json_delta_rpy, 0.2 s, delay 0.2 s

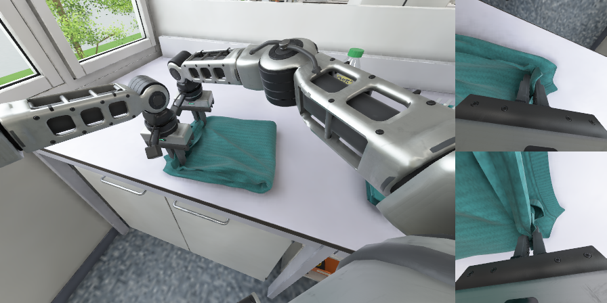R 635 -164 22, 16 -19 -97, 60 80 -5, 8. L 484 -49 20, 4 -11 -99, 59 80 -7, 8. Base. Head -24 45. Camera 113 -33 394, 65 -29 -70, -41 -91 0

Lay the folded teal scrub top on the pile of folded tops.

{"right": {"position": {"x": 1.0, "y": 0.4, "z": 2.1}, "rotation": {"roll": 0.2, "pitch": 0.2, "yaw": 0.1}, "grip": 0.05}, "left": {"position": {"x": 0.3, "y": 0.7, "z": 1.9}, "rotation": {"roll": 0.1, "pitch": -0.3, "yaw": 0.1}, "grip": 0.05}}
